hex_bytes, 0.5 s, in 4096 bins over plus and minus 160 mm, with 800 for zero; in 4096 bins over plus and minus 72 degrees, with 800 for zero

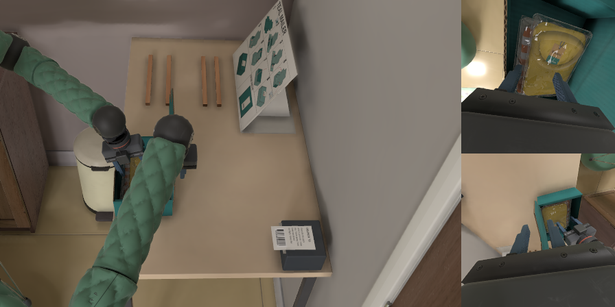R -59 1065 882, -2 97 26, -100 0 -9, 36. L -184 1249 1044, 27 96 3, 96 -27 10, 64. Camera 2097, 6 74 67, 100 -8 0

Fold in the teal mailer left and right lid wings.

8038137F1800800801AC2AAF94C40B8876BC7E3B68
